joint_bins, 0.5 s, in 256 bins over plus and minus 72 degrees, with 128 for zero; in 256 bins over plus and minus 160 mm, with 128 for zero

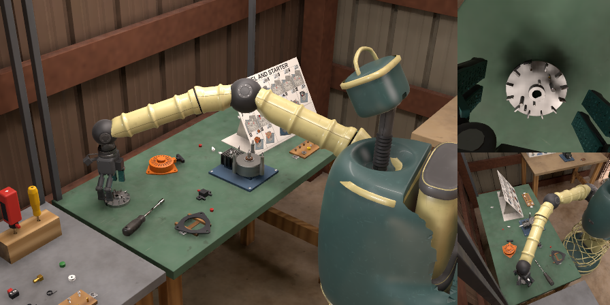R joints 112 -3 46 51 -43 -74 20, 944 101 49, 0 -1 -100, 31 -95 1, 112. Torso joints 518. Base. Camera -301 1530 1279, 41 -76 -50, -88 -48 0

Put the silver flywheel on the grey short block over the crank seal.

127 128 128 127 129 128 129 255 128 128 128 128
